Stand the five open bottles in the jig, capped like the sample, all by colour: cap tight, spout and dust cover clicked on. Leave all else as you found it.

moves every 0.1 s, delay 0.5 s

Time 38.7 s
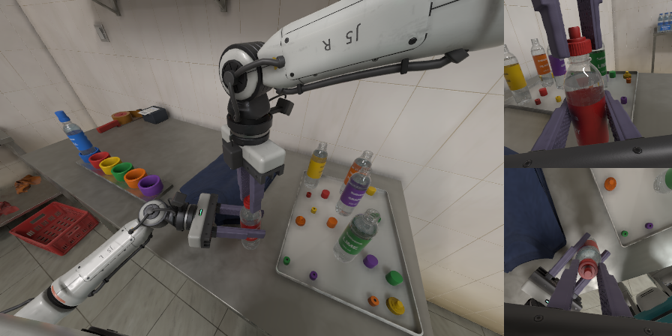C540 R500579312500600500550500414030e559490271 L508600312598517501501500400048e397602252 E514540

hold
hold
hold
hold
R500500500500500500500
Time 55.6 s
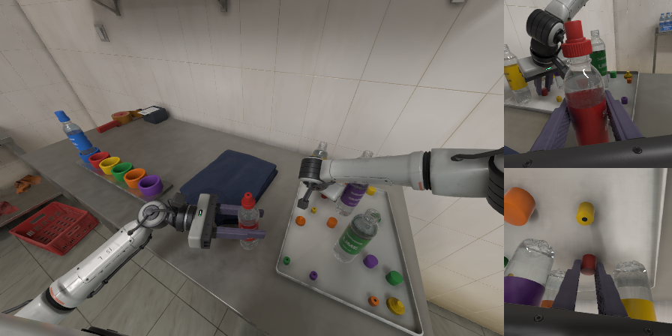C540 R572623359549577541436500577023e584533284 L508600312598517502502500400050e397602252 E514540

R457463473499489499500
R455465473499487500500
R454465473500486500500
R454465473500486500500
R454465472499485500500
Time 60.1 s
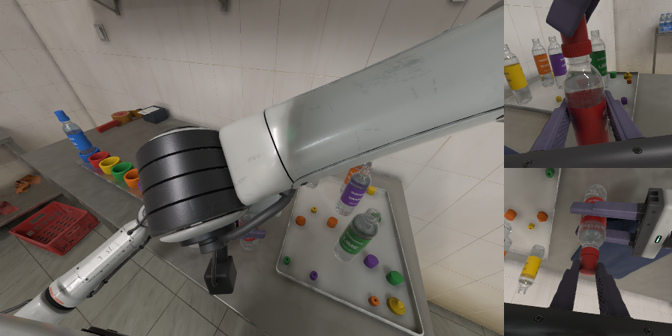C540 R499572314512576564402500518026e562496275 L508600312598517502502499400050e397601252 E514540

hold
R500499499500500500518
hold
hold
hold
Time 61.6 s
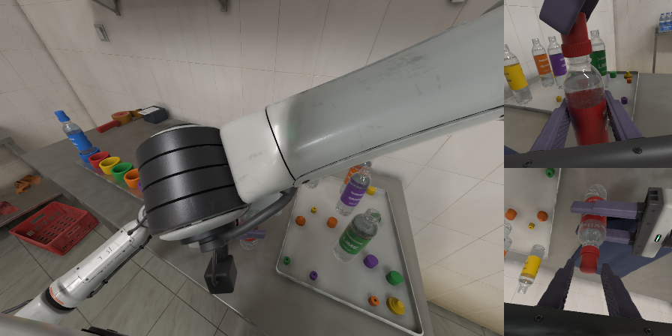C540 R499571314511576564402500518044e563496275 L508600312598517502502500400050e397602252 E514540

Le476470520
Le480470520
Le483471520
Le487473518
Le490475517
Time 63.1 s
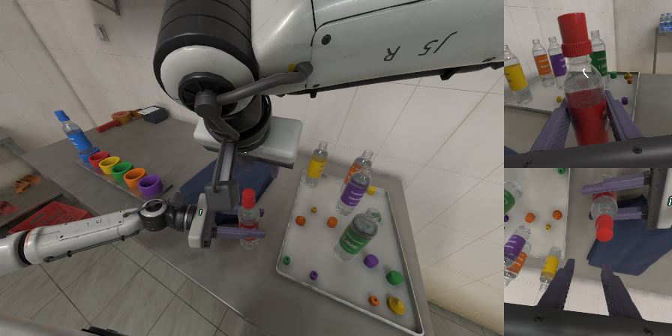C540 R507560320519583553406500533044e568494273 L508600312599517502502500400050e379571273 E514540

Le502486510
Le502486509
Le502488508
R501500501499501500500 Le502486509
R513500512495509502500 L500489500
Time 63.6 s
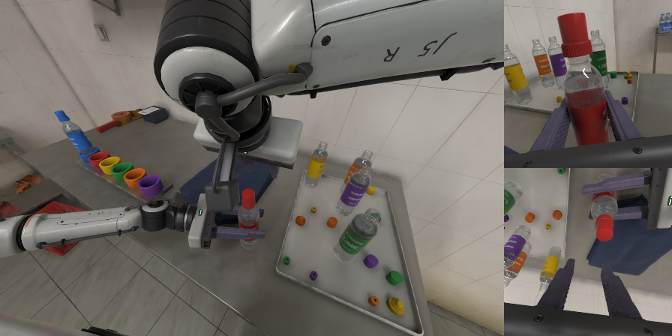C540 R507560320519583553406500534044e568494273 L508600312599517502502500400050e379564278 E514540

R529501525489519505500 L499475500
R539504533487523507500 L496459502
R541506535489522507500 L491447507
R541506538494514505500 L479449516500497500500
R540505540 L466459526500492499500
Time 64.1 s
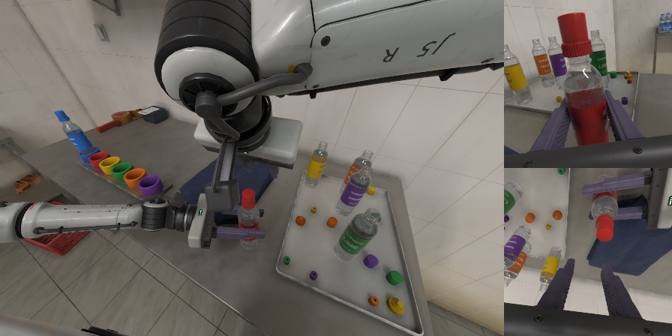C540 R507560320519583553406500534044e568494273 L508600312599517502502500400050e380557283 E514540

R540505541 L456474535500488499500
R540505541501500499500 L451488540501486499500
R541505542 L450498541501484499500
R541505542 L449501542500482500500
R540507541 L448501542500481500500
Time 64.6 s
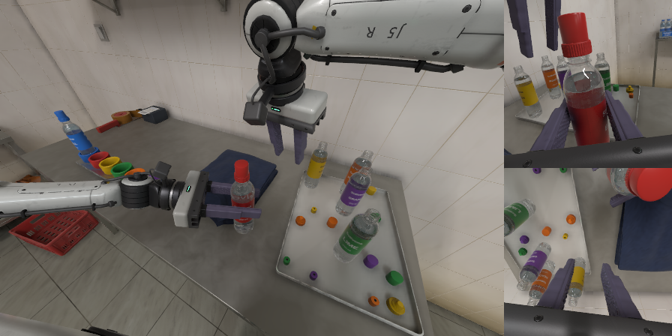C540 R526562337524593528423500564044e573502277 L503579315598518504504500400050e374544278 E514540

R538509539 L448502541500480500500
R529513530 L447503542500479500500
R518515520 L447502542500479500500
R508511510e496507503 L447501540500478500500e498504487
R502504504 L446501539500477501500e499506489
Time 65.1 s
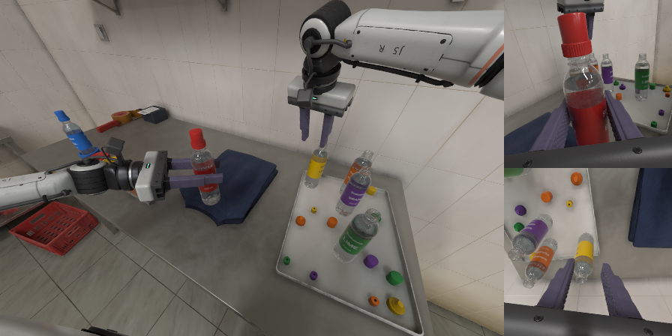C540 R548565359524593527424500565044e576510280 L477573336594517531531500405050e367541261 E514540

L445500538500477500500e499507491
Re500501500 L446502535500478500500e500511494
L451501530500481500500e501514495
L460499522500484500500e501516496
L465500517500486501500
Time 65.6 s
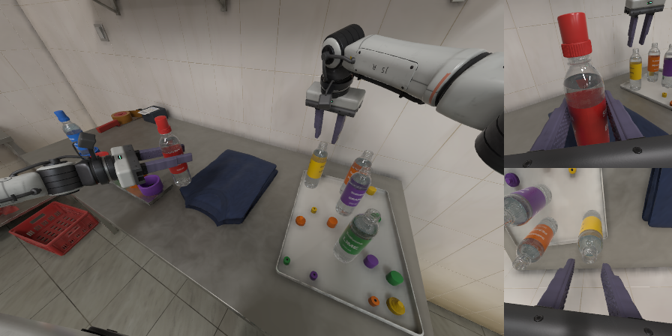C540 R562572373524593528424500565044e571518284 L448574359575517564565500424050e364540252 E514540

L467501516500487501500
L470500515500488500500
L472499513500489500500
L472498511500490500500e502508502
L471499511501489500500e500497504
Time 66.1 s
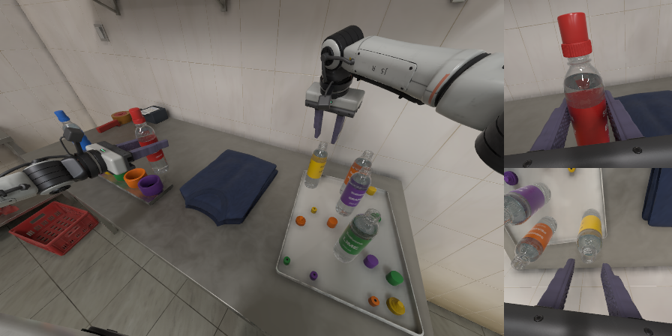C540 R562572373524593529424500565044e571518284 L421575376546517587589500454050e364546248 E514540

L461501515500486500500e499488509
L448500519500481500500e499481514
L440499521501479500500e500476519
L438499522501479500500e502472525
L437500522500479500500
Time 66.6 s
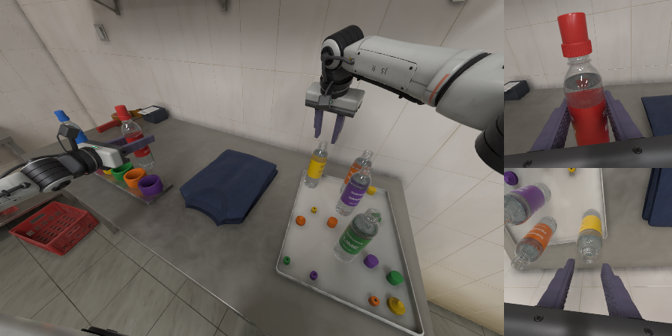C540 R562572373524593529424500565044e571518284 L404576383526518595597500474050e366555248 E514540

L437501522500480500500e509476533
Re500502500 L437502521500480500500e512486534
L437501521500481500500e513494534
Re500501500 L435505521499481499500e517501537
Re501501500 L437505521500484499500e520507538
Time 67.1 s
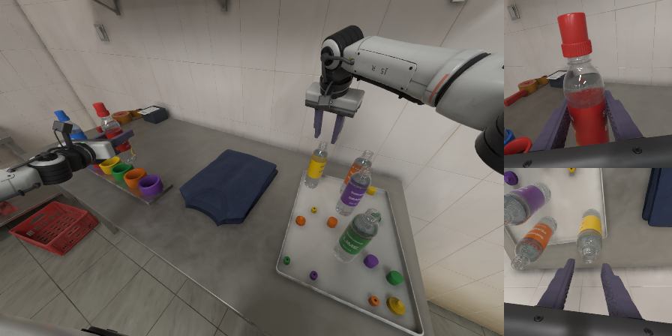C540 R562572373524593529424500564044e571518284 L376577393493517598600501507050e366545256 E514540

L448507516500487500500e522510536
Re500496499 L461510511500491500500
L477508506
L490504502
L497501499499499500500
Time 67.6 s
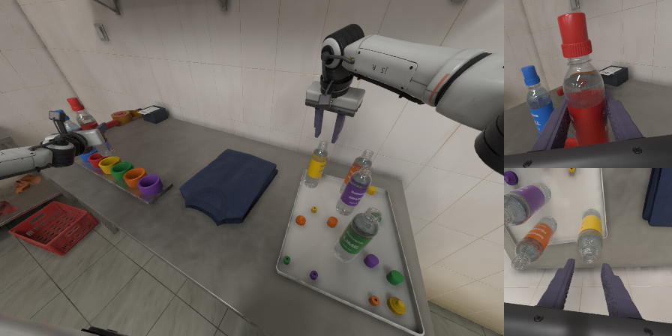C540 R562571373524593529424500564044e571518284 L342577405460517590591500540050e372538274 E514540

hold
hold
L500499500
hold
R500501500 L500500500
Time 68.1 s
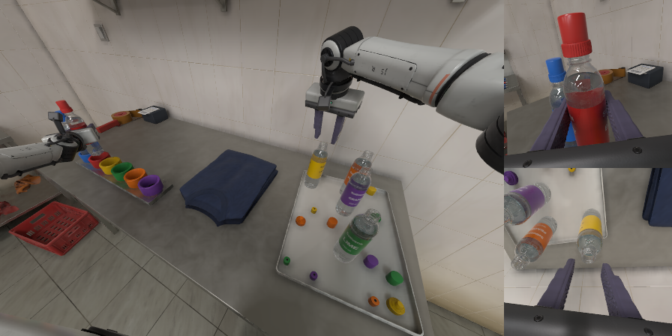C540 R562572373524593529424500565044e571518284 L325582411449517584585500552050e381543287 E514540

R500507499 L499507499
R500513499 L499513499
R501516500 L499517500
R501514500 L500517500
R501508500 L500517500
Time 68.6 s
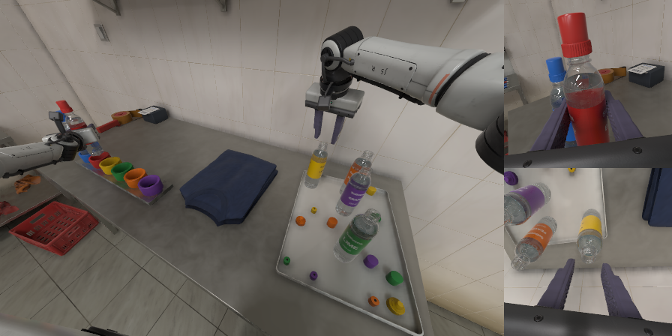C540 R562572373524593528424500565044e571518284 L324582411448517584585501553050e381543287 E514540

L501517500
L500513499
L500508499
hold
L500500500
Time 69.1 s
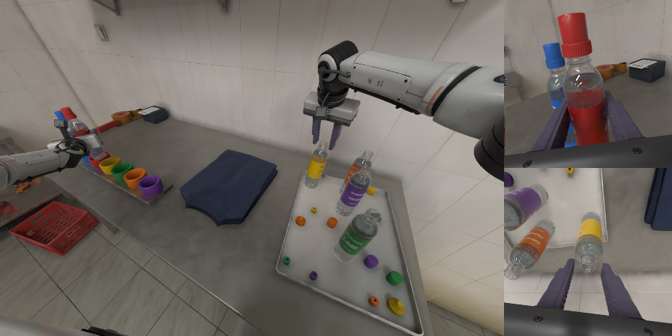C540 R561578373524593528424500564044e573520284 L324589411448517584585501553050e383547289 E514540

hold
R500500499500500500478
hold
hold
hold
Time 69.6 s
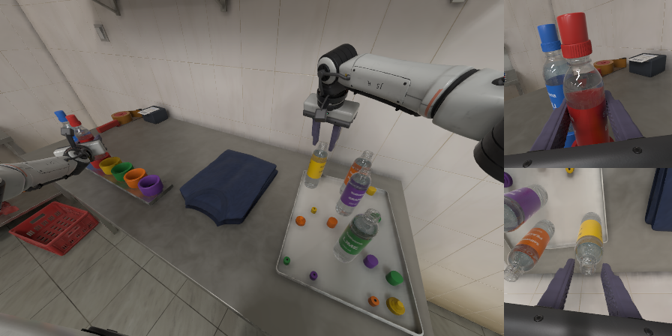C540 R562579373524593529424500564044e573521284 L324595411448517584585500553050e386552291 E514540

hold
hold
R500500500500500500495
hold
hold
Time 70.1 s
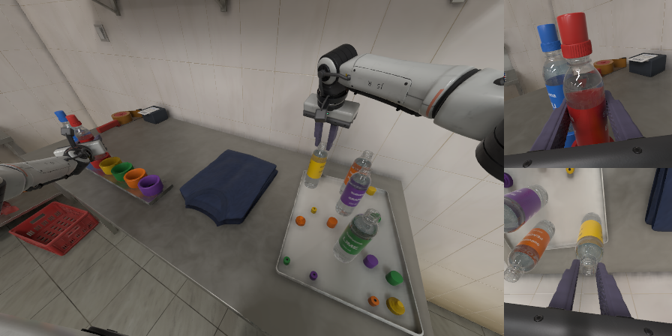C540 R562579373524593529424500565026e573520284 L324595411448517584585501553050e386552291 E514540

L500501500500500500514
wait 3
R500497500 L502499497
R500487500 L508499487
R497476497500499500500 L514498475501500500500
R487472489501495500500 L519492466
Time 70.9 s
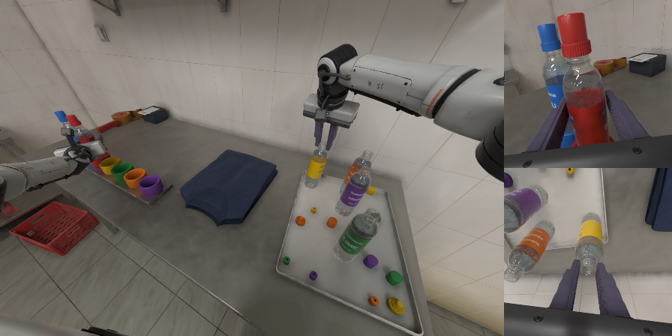C540 R562579373524593529424500565026e573520284 L324595411448517584585500553064e386552292 E514540

R479474480501491500500 L523486463501500500500
R472482473501487500500 L535482467503504501500
R466492468500483500500 L547482474505508503506
R462499465499479500500 L555488477506512504500
R461500465499478500500 L560496478507515503500
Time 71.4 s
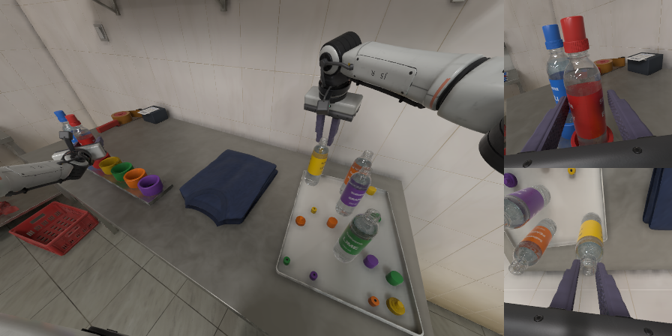C540 R560573372524593528423500563026e572518284 L328595403448517584585500553064e379548285 E514540

R462499465499477501500 L562501477508516503500
R461499465499477501500 L563502477508517503500
R462499464500477500500 L563503476507519502500
R462499464500478500500 L564504476506520501500
R462503465500481500500 L564505475504520500500
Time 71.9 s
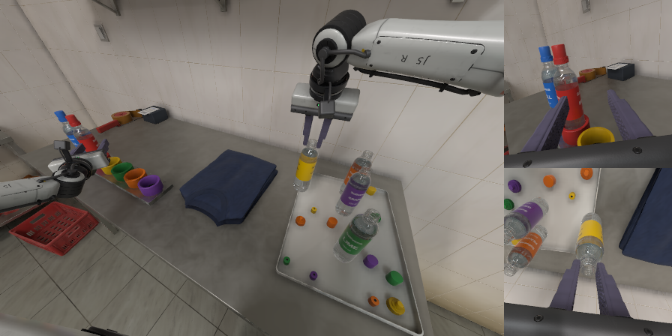C540 R543568356514592535407500537026e584510278 L351587388459509591591500542070e368542265 E514540

R465510467499484500500e496499501 L564505475502521500500
R475520476499489500500e496503503 L564505475501522500500
R487527487 L564506474500522500500
R496525495 L564506474500522500500
R499516499 L564507473500522500500
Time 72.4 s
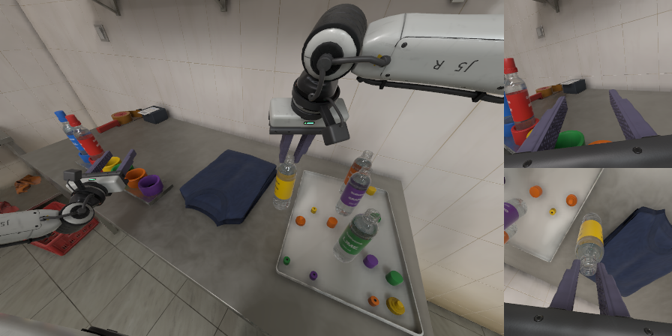C540 R523567337498592538400500496026e589508275 L385589375490496599599500510070e366542258 E514540

R500506500 L564506473500523500500
L563506472500523500500
L563506471500522500500
L562505471500521500500
L562506471498520501500
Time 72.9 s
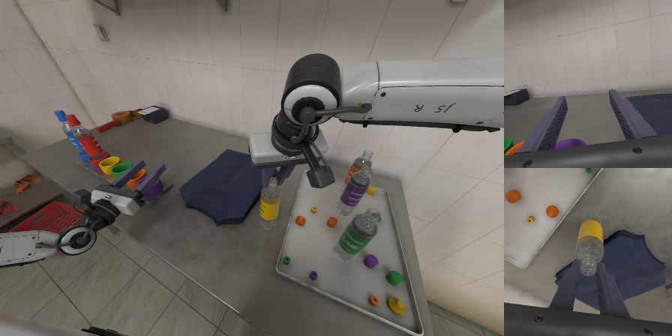C540 R513579328493593537401500483026e588511276 L419591361528495596596500471070e365541256 E514540

L561506471497520503500
L560507471496519505500e507505519
L560507471495518506500e510503523
L560507472496518506500
L560508473496517507500
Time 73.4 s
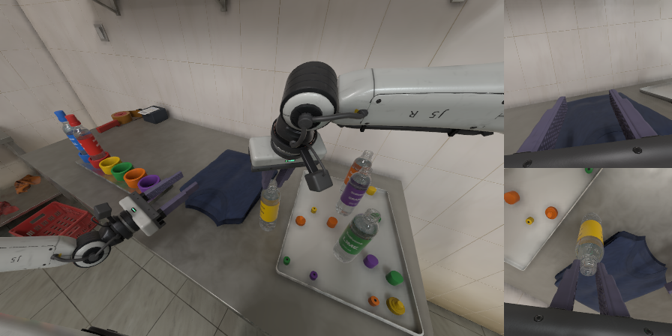C540 R513580328493593537401500483026e588512277 L454594346564495577577500436070e367544261 E514540

L561507479496515507500
L561505485497513506500e529510540
L554503496498508505500e532507540
L544502507e532505535
L535500511499501501500
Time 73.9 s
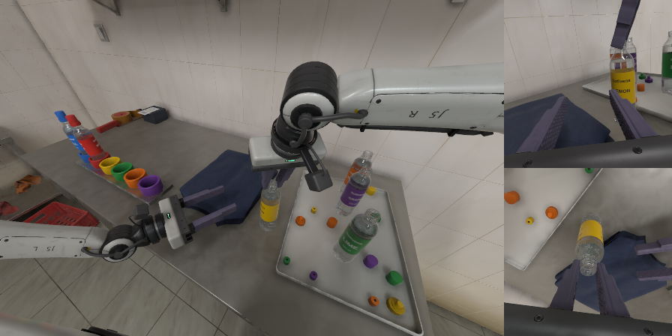C540 R513580328493593537401500483026e588512277 L487598330586507551551500414070e372548273 E514540

L527500511
L516500507
hold
hold
L499500500
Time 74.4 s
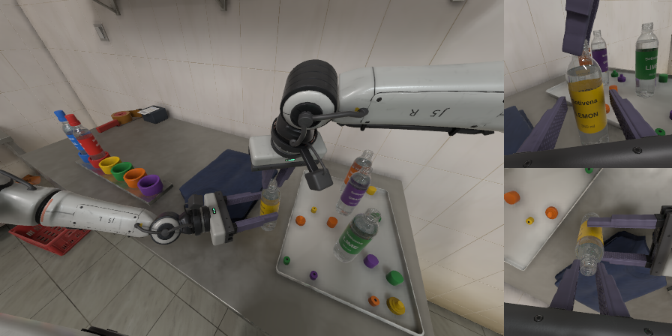C540 R513580328493593537401500483026e588512277 L516600327592517536537500407070e387552293 E514540

hold
hold
R500500500500500500517 L500500500500500500496
hold
hold
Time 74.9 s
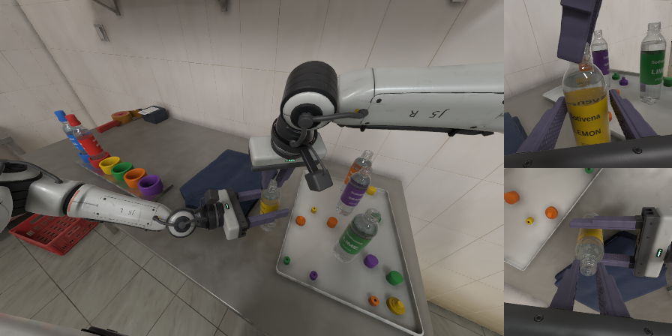C540 R513580328493593537401500483026e588512277 L521600330592517536537500407070e394553298 E514540

hold
L500500500500500500496
hold
L500500500500500500496
hold
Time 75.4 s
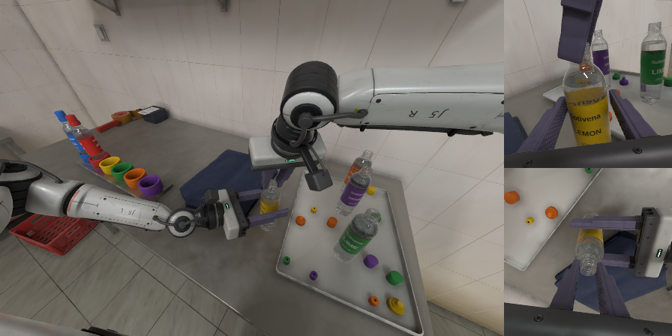C540 R513580328493593537401500483026e588512277 L521600330592517536537500407068e394553299 E514540

L500500500500500500496
hold
L500500500500500500496
hold
R501496500
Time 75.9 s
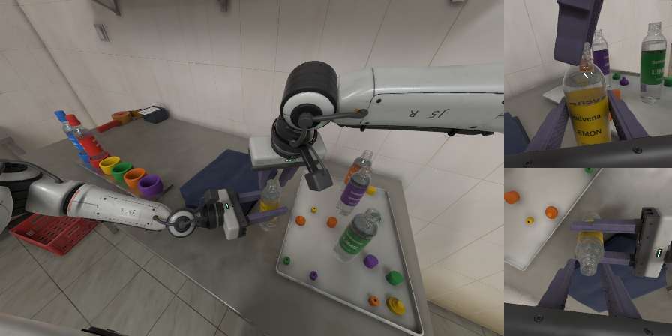C540 R513580328493593537401500483043e588512277 L521600330592517536537500407058e394553299 E514540

R501485499 L500500500500500500496
R505478492
R515481476499502500500
R523492462497504499500
R527508456495506499500
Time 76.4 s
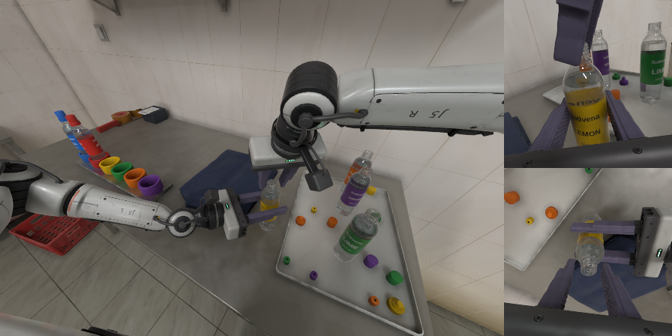C540 R513580328493593537401500483043e588512277 L521600330592517536537500407052e394553299 E514540

R528519454494508499500
R530525454493509499500e525504484
R531528455492509500500e525506483
R534528458491510500500
R537528462491511500500
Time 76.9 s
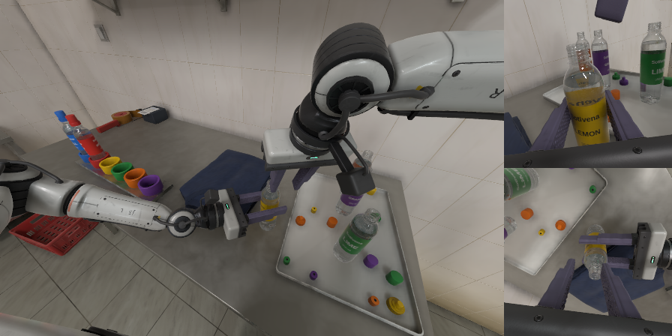C540 R521573317495594535401500487043e594508272 L521600330592517536537500407051e394553299 E514540

R541528467491511500500
R544528472492510500500
R547527478492510501500e532521461
R548526481492510501500
R549525484493509501500
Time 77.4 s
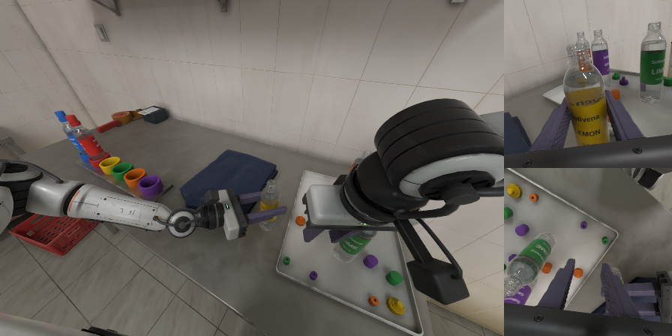C540 R538586293500597523400499505043e609511262 L521600330592517536537500407051e394553299 E514540

R548526485494508501500
R547528486494508501500
R540528488495506500500
R527525493497504500500
R515519497
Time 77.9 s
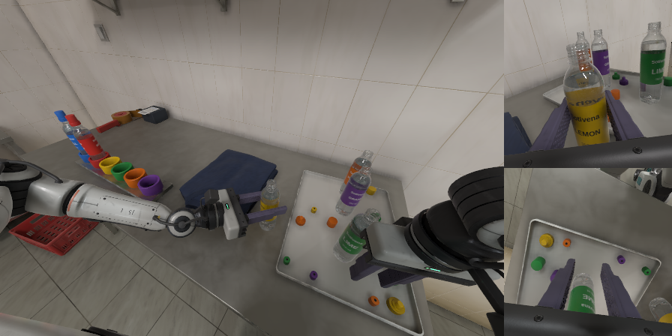C540 R563601280501600508403499524043e627523243 L521600330592517536537500407051e394553299 E514540

R506510499
hold
hold
hold
hold
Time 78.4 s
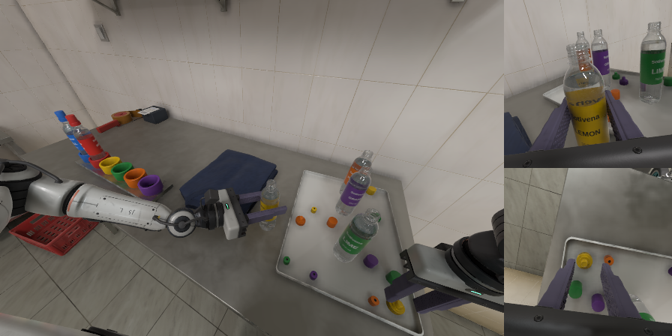C540 R583615274499600500406499534043e635534222 L521600330592517536537500407051e394553299 E514540

hold
hold
R500499501
hold
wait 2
R500509500
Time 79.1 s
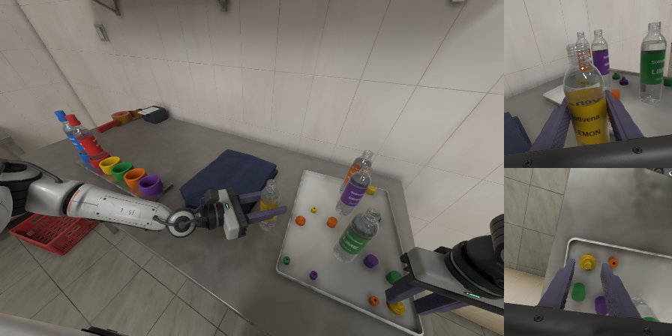C540 R584617274500600500406500534043e635535221 L521600330592517536537500407051e394553299 E514540

R500517499
R500520499e499502505
R500518500
R500511501
hold
hold
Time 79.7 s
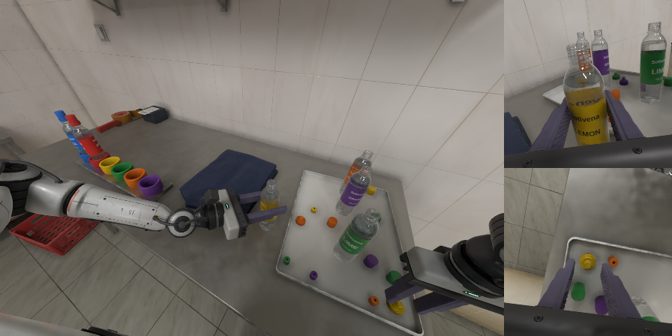C540 R584618274500600500406500534043e635535221 L521600330592517536537500407051e394553299 E514540

R500500500500500500481
hold
hold
hold
hold
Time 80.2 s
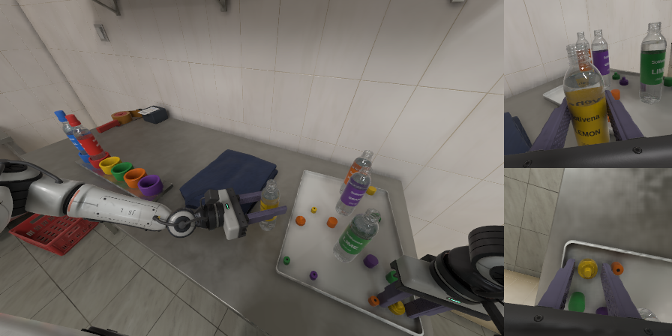C540 R584625274500600500406500534043e635537223 L521600330592517536537500407051e394553299 E514540

hold
hold
hold
R497487500500500500490
R491475502
